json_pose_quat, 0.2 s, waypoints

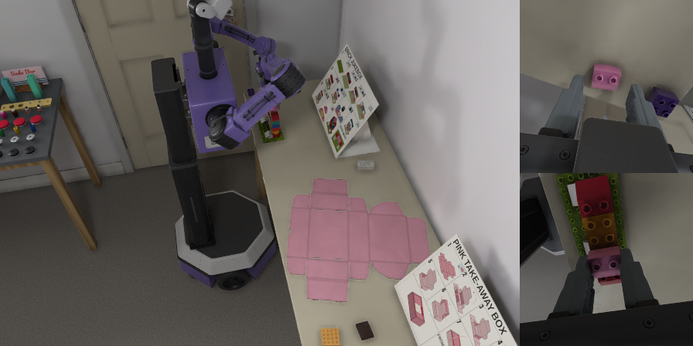R 299 48 145, 0 0 -100, 100 0 0, 30. L 329 326 47, 0 0 -100, -98 -18 0, 48. Base. Camera 2 -1501 1479, 9 66 -74, 98 -20 -5
{"right": {"position": [0.299, 0.048, 0.145], "rotation": [0.002, -0.708, -0.706, 0.001], "gripper": 0.030}, "left": {"position": [0.329, 0.326, 0.047], "rotation": [0.001, 0.769, -0.640, 0.001], "gripper": 0.048}, "base": [0.000, 0.000, 0.000]}

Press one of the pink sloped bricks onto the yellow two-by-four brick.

{"right": {"position": [0.299, 0.048, 0.141], "gripper": 0.021}}
